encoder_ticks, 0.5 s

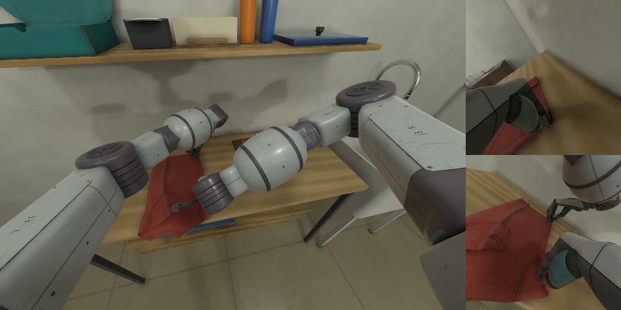R joints 116 34 -115 131 -145 83 -68, 562 -21 34, 0 1 -100, 100 -6 0, 0, tips 20 51 154, 30 60 154, 5 63 155. L joints 102 0 -87 49 47 -109 132, 884 -2 27, 2 4 -100, -8 -100 -4, 0, tips 20 -50 154, 29 -62 155, 6 -64 155. Torso joints 434. Base. Camera 218 -23 593, 71 -20 -68, -27 -96 0
3364,2433,740,3539,397,2997,1279,0,20,51,154,30,60,154,5,63,155,3213,2054,1060,2602,2585,805,3544,0,20,-50,154,29,-62,155,6,-64,155,434,0,0,2048

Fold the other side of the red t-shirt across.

3384,2431,762,3551,432,3012,1272,0,25,80,141,28,42,146,7,53,150,3202,2125,1134,2686,2630,837,3545,0,25,-81,140,29,-42,146,7,-54,150,434,0,0,2048
